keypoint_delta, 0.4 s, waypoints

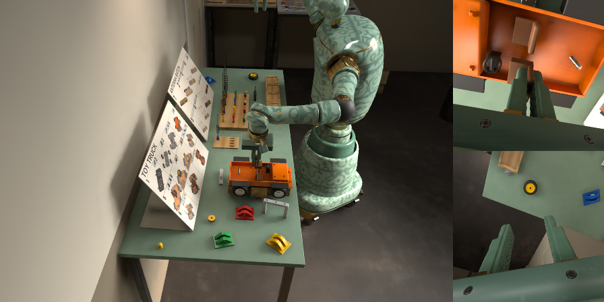R 168 609 1754, 1 100 1, -86 2 -52, 40. L 110 890 947, 0 100 0, -100 0 7, 6. Base. Camera 1017, 0 66 75, 100 0 0

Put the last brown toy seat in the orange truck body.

R501499500500501501500501501 L504506498506500500494500500 B500500500
